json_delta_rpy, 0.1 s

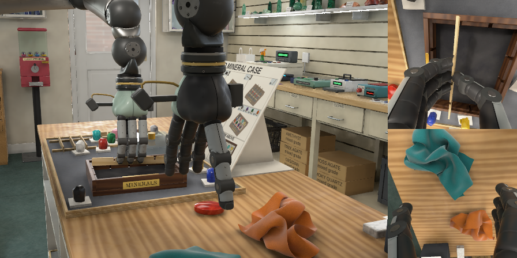R 464 -445 147, 1 0 -100, 0 100 0, 126, tips 0 -75 145, 23 74 147, 0 74 147, -23 74 147. L 458 -47 77, -5 -13 -99, 6 99 -14, 0, tips 0 8 144, 23 -6 146, 0 -6 146, -23 -6 146. Base. Camera 230 -982 345, 37 90 -21, 93 -38 1

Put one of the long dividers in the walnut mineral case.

{"left": {"position": {"x": -0.1, "y": -0.1, "z": -2.1}}}
